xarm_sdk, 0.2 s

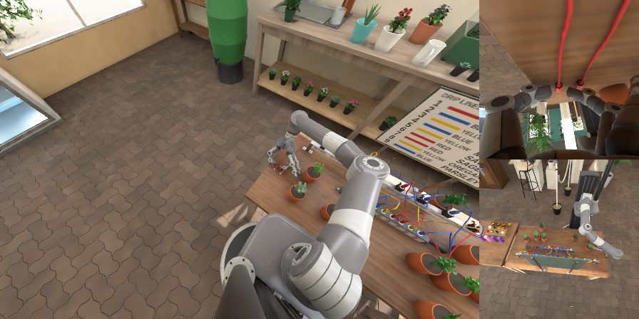R 471 259 15, -64 -8 -76, -9 -98 17, 25, tips 0 -25 158, 30 125 156, 0 23 160, -30 125 156. Base. Head 35 61. Camera -6 195 856, 40 28 -87, 57 -82 0
arm.set_servo_cartesian([471.1, 259.5, 15.0, 167.2, 38.4, -13.1])
arm.set_gripper_position(137)
arm.move_thumb(0.0, -24.9, 158.0)
arm.move_index(30.3, 124.8, 156.5)
arm.move_middle(0.0, 22.9, 160.2)
arm.move_ring(-30.3, 125.0, 156.4)
base.move(0.0, 0.0, 0.0)
head.move(35.1, 60.8)

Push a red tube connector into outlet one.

arm.set_servo_cartesian([471.1, 259.5, 8.9, 167.3, 38.3, -13.1])
arm.move_thumb(0.0, -25.6, 157.8)
arm.move_index(30.3, 124.9, 156.4)
arm.move_middle(0.0, 23.3, 160.3)
arm.move_ring(-30.3, 124.8, 156.6)
